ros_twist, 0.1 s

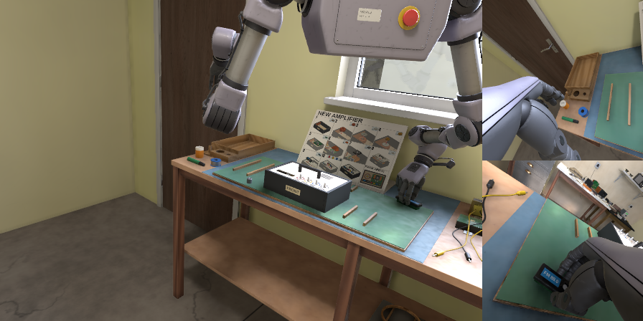R 242 -378 36, 0 0 -100, -49 87 0, 24, tips 15 28 124, 22 67 125, 5 67 125, -11 40 64, -27 38 57. L 440 320 353, 0 0 -100, -100 0 0, 96, tips 15 12 123, 26 -105 124, 5 -106 125, -16 -106 122, -40 -102 103. Base. Camera -838 354 536, 94 -8 -32, -7 -100 7

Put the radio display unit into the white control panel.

right_twist: {linear: {x: 0.002, y: 0.002, z: 0.095}, angular: {x: 0.00, y: 0.00, z: 0.00}}
right_gripper: {position: 0.009}
right_thumb: {thumb_x: 0.000, thumb_y: 0.000, thumb_z: 0.000}
right_index: {index_x: 0.000, index_y: -0.013, index_z: -0.004}
right_middle: {middle_x: 0.000, middle_y: -0.013, middle_z: -0.002}
right_ring: {ring_x: 0.000, ring_y: 0.000, ring_z: -0.012}
right_little: {little_x: 0.000, little_y: 0.000, little_z: 0.000}
left_twist: {linear: {x: 0.000, y: 0.000, z: 0.000}, angular: {x: 0.00, y: 0.00, z: 0.00}}
left_gripper: {position: 0.096}
left_thumb: {thumb_x: 0.000, thumb_y: 0.000, thumb_z: 0.000}
left_index: {index_x: 0.000, index_y: 0.000, index_z: 0.000}
left_middle: {middle_x: 0.000, middle_y: 0.000, middle_z: 0.000}
left_ring: {ring_x: 0.000, ring_y: 0.000, ring_z: 0.000}
left_little: {little_x: 0.000, little_y: 0.000, little_z: 0.000}
cmd_vel: {linear: {x: 0.000, y: 0.000}, angular: {z: 0.00}}
